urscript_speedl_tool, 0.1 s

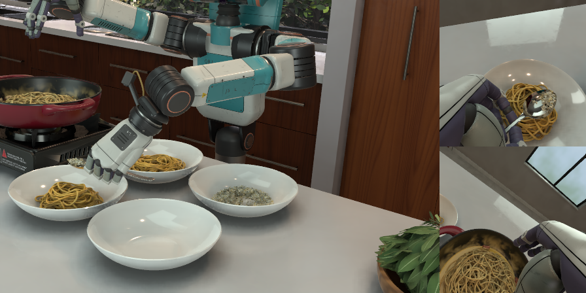R -363 184 1304, 0 100 0, -71 0 -71, 93, tips 15 -10 122, 21 103 119, 4 105 123, -13 105 119, -28 101 98. L -208 410 1020, -28 81 52, 61 -27 75, 0, tips 18 -32 104, 20 -49 107, 6 -30 90, -9 -33 100, -18 -32 71. Camera 490, 2 32 95, 100 -5 0

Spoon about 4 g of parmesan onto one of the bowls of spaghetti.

speedl(in_tool([-0.010, 0.008, 0.000, 0.00, 0.00, 0.01]), a=5) # right
rq_move(0) # right
set_thumb([0.000, 0.000, 0.000]) # right
set_index([0.000, 0.000, 0.000]) # right
set_middle([0.000, 0.000, 0.000]) # right
set_ring([0.000, 0.000, 0.000]) # right
set_little([0.000, 0.000, 0.000]) # right
speedl(in_tool([0.011, -0.008, 0.007, 0.04, 0.02, 0.01]), a=5) # left
rq_move(255) # left
set_thumb([0.000, 0.000, 0.000]) # left
set_index([0.000, 0.000, 0.000]) # left
set_middle([0.000, 0.000, 0.000]) # left
set_ring([0.000, 0.000, 0.000]) # left
set_little([0.000, 0.000, 0.000]) # left
